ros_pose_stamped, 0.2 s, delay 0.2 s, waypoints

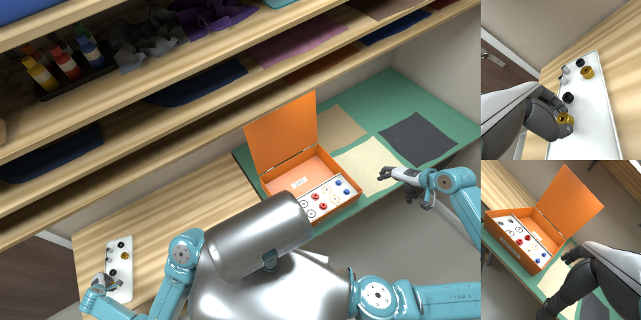R 471 -327 263, 0 0 -100, 63 78 0, 96, tips 15 -12 123, 21 106 124, 4 106 125. L -103 685 27, 0 0 -100, -41 -91 0, 22, tips 14 -28 124, 22 -63 126, 4 -65 125. Base. Camera -56 -77 1178, 48 29 -83, 29 -94 -16
right_pose: {position: {x: 0.4706, y: -0.3272, z: 0.2626}, orientation: {x: -0.334, y: -0.943, z: -0.001, w: 0.002}}
right_gripper: {position: 0.0960}
right_thumb: {thumb_x: 0.0150, thumb_y: -0.0120, thumb_z: 0.1231}
right_index: {index_x: 0.0212, index_y: 0.1056, index_z: 0.1243}
right_middle: {middle_x: 0.0040, middle_y: 0.1063, middle_z: 0.1253}
left_pose: {position: {x: -0.1034, y: 0.6846, z: 0.0271}, orientation: {x: -0.978, y: 0.209, z: 0.000, w: 0.000}}
left_gripper: {position: 0.0215}
left_thumb: {thumb_x: 0.0142, thumb_y: -0.0275, thumb_z: 0.1244}
left_index: {index_x: 0.0221, index_y: -0.0631, index_z: 0.1257}
left_middle: {middle_x: 0.0039, middle_y: -0.0650, middle_z: 0.1254}
base: {forward: 0.0000, left: 0.0000, turn_left: 0.000}

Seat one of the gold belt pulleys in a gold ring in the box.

right_pose: {position: {x: 0.4702, y: -0.3275, z: 0.2623}, orientation: {x: -0.338, y: -0.941, z: -0.001, w: 0.001}}
left_pose: {position: {x: -0.0765, y: 0.6833, z: 0.0899}, orientation: {x: -0.978, y: 0.209, z: 0.000, w: 0.001}}
left_gripper: {position: 0.0071}
left_thumb: {thumb_x: 0.0168, thumb_y: -0.0473, thumb_z: 0.1185}
left_index: {index_x: 0.0208, index_y: -0.0495, index_z: 0.1209}
left_middle: {middle_x: 0.0044, middle_y: -0.0601, middle_z: 0.1237}
base: {forward: 0.0004, left: -0.0001, turn_left: 0.000}
